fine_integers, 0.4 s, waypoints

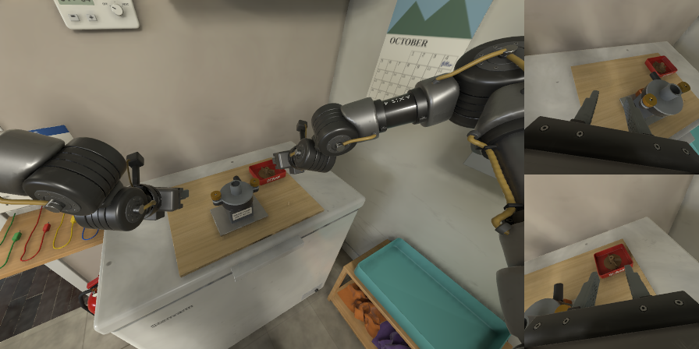R 657 -187 180, 81 10 -57, 12 -99 0, 46. L 555 142 178, 77 -19 -61, -24 -97 0, 46. Base. Camera 135 -16 550, 77 -15 -62, -19 -98 0
65740,-18663,17983,-27363,-1631,-14243,4585,55502,14207,17839,27095,-3233,13312,4570,0,0,0

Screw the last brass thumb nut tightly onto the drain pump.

done
